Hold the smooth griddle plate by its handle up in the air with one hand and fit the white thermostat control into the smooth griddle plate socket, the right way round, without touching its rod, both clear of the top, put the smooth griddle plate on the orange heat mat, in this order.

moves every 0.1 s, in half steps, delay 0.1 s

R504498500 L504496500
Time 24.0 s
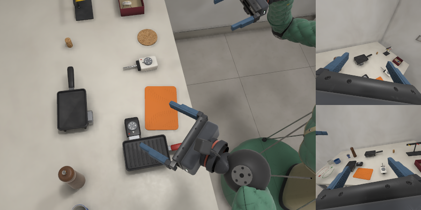C567 R559679408410521463462501592110e667770471 L503653303422530555557495582110e568674154

R494502494500496498500 L492498504500498496500
R478508485500492494500 L474502513500496490500
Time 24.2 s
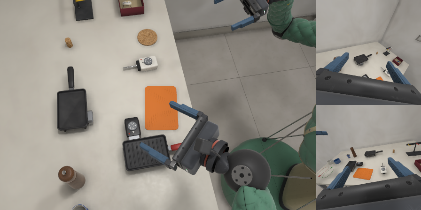C567 R559679407410521462461501592110e667770471 L502653303422531555556494583110e566676156

R461516475498486488500 L455510521500494482500e402594575
R451522469498482484500 L445512527497490478500e394590587
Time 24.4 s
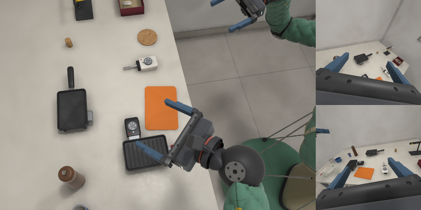C567 R554681404413525457456503590110e663769471 L497654305423536553554491584110e557685162

R447524465500480484500 L443512531497488478500
R445532459501480480500 L445512535495484476500
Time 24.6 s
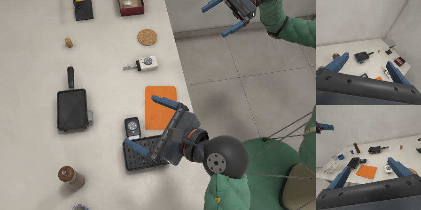C567 R547685400418530451450506586110e657767470 L489656308425543550549487586110e546693173

R441542452503478474500 L443518537493480472500
R439552454507480472500 L443524539493476472500e417526610
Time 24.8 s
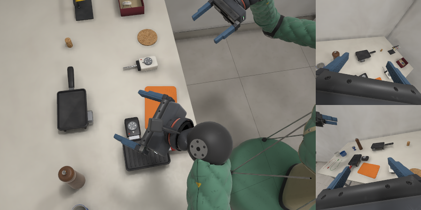C567 R540690395426539444444511582110e650764469 L483659312427553543541484590110e536698185

R443560455509484470500 L447528539491472476500e431510598
R451566461513488468500 L457528537491470478500
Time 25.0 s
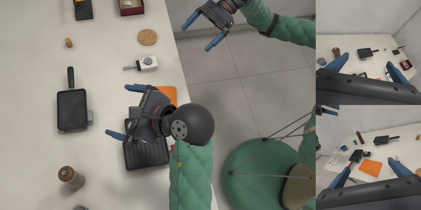C567 R533697390435548441440515579110e643761467 L476662317428561534530483594110e528699195

R455570467515492468491 L463528537491468480500
R461572477517496468500e450476483 L469528533492468482500
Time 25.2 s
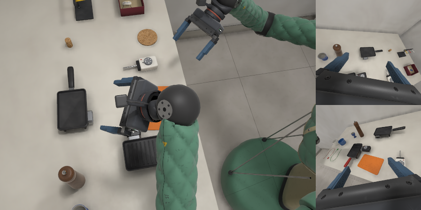C567 R528705386444559443440518578109e637758466 L471666321430568523518484597110e522700206

R464574487519500469484e452478483 L473530531492466484500e464482571
R462572497521504469500 L475532531492464486500e469460555
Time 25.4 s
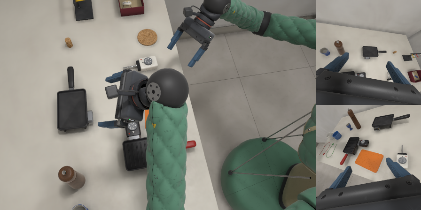C567 R523714385452570447441520579093e632755465 L468670324433573512504487599110e518698213

R462570509523508471492 L477530529494464486500e473454551
R459564521523512473500 L481530531496464486500e475454551
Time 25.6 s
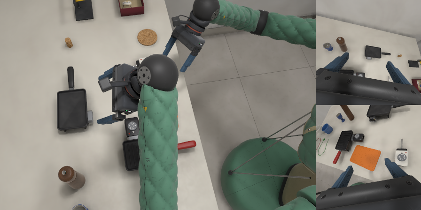C567 R518722385459579454446519582085e628752464 L465674328436576501490490599110e515692218

R455562531523516475491 L483532528494464488500e477454551
R453554541525518479500 L483532528494466490500e479456553
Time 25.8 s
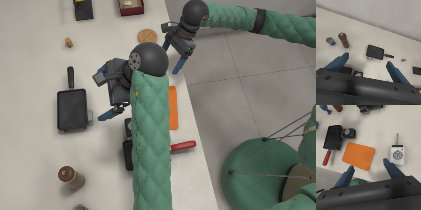C567 R513729389465586464452517586076e624748463 L462678331440579491476493597110e513686223

R453546549526520481500 L485532526496466490500e481458551
R451538557524524483500e476480495 L487532528498464490500e483448550
